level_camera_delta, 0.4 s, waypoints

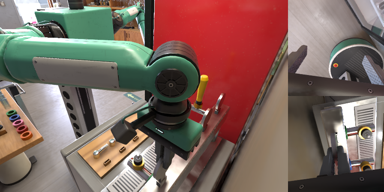R 41 303 212, 0 100 0, -75 0 66, 7. L 54 599 1248, 0 100 -1, 2 -1 -100, 110. Base. Camera 1431, 0 55 84, 100 1 0

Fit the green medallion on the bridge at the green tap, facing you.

R500517500500500500493 L500500500 B500500500
